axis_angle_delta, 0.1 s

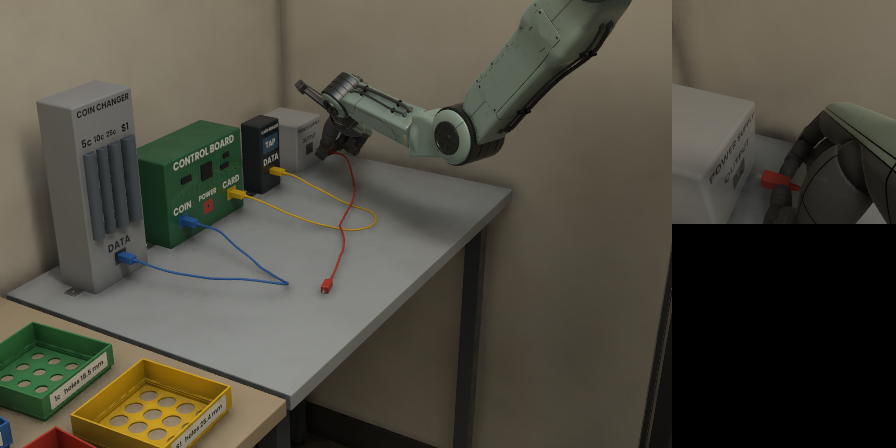R 644 -499 37, 44 -15 -88, -30 -95 2, 2, tips 24 39 129, 25 67 131, 8 54 75, -14 52 67. Camera 46 1352 782, 27 -86 -42, -95 -30 0

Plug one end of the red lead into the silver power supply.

position: 0.0 0.0 0.0; gripper: 0.0; thumb: 0.1 0.9 -0.4; index: 0.2 -1.0 -0.6; middle: 0.0 0.0 -0.1; ring: 0.0 0.1 -0.1
